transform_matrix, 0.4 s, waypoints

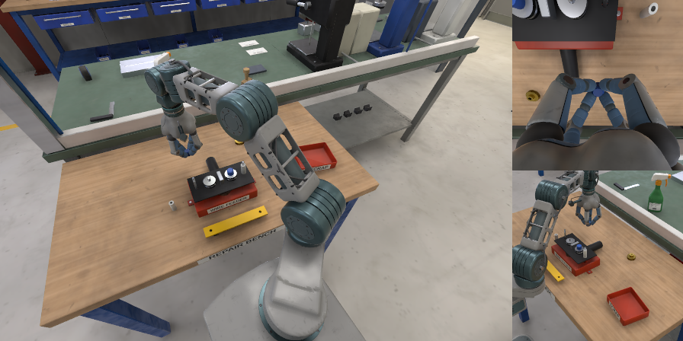R 620 61 125, 0 0 -100, 77 64 0, 15, tips 0 -17 156, 17 0 157, 0 17 157, -16 0 157. Base. Camera 7 126 687, 56 -31 -76, -48 -87 0
matrix: -0.642 0.767 -0.004 0.620 0.767 0.642 -0.002 0.061 0.001 -0.004 -1.000 0.125; gripper: 0.015; thumb: 0.000 -0.017 0.156; index: 0.017 0.000 0.157; middle: 0.000 0.017 0.157; ring: -0.016 0.000 0.157
base: 0.000 0.000 0.000

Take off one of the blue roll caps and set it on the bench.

matrix: -0.641 0.767 0.002 0.629 0.767 0.641 -0.001 0.062 -0.002 0.001 -1.000 0.043; gripper: 0.000; thumb: 0.000 0.009 0.140; index: -0.023 0.000 0.126; middle: 0.001 -0.021 0.127; ring: 0.021 0.000 0.128
